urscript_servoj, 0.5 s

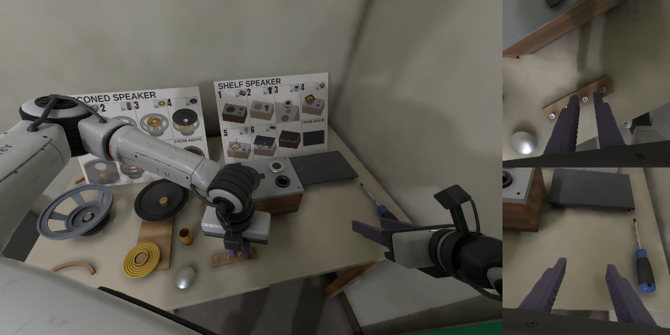R joints 13 40 -21 138 -145 87 23, 444 -175 113, 58 26 -77, 41 -91 0, 60. L joints 82 36 -102 126 -105 80 102, 317 112 36, 0 0 -100, 17 -99 0, 22. Torso joints 365. Base. Head 18 46. Camera 147 25 536, 66 22 -72, 31 -95 0
servoj([0.2240, 0.7049, -0.3612, 2.4116, -2.5239, 1.5118, 0.4091]) # right
rq_move(135) # right
servoj([1.4351, 0.6251, -1.7849, 2.2027, -1.8357, 1.4046, 1.7816]) # left
rq_move(212) # left
set_torso([0.365])
set_base([0.000, 0.000, 0.0000])
set_head([0.3182, 0.8007])

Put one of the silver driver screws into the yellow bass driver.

servoj([1.4222, 0.6348, -1.7922, 2.1966, -1.8550, 1.3900, 1.7779]) # left
set_base([0.000, 0.000, -0.0002])
set_head([0.3166, 0.8005])
